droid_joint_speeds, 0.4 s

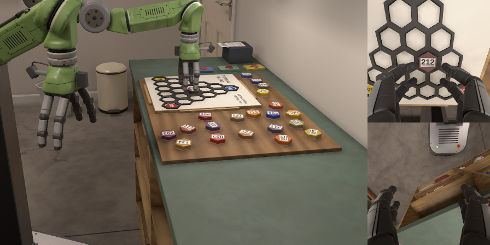R joints 7 -40 78 79 111 159 13, 393 -237 147, 0 0 -100, 0 100 0, 126, tips 18 -74 147, 18 74 147, -18 74 147, -18 -74 147. L joints 28 -10 64 44 138 122 -132, 469 402 60, 0 0 -100, 47 -88 0, 51, tips 18 34 146, 18 -33 147, -18 -32 146, -18 32 146. Torso joints 789. Base. Camera 902 -1003 554, -28 87 -40, 95 31 2

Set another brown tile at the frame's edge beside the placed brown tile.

[0.00, 0.00, 0.00, 0.00, 0.00, 0.00, 0.00, 0.00, 0.000, 0.000, 0.000, 0.000, 0.000, 0.000, 0.000, 0.000, 0.000, 0.000, 0.000, 0.000, -0.39, -0.27, 0.16, 0.19, -0.07, 0.12, 0.06, 0.59, 0.000, 0.000, 0.000, 0.000, 0.000, 0.000, 0.000, 0.000, 0.000, 0.000, 0.004, 0.000, 0.000, 0.000, 0.000, 0.000]
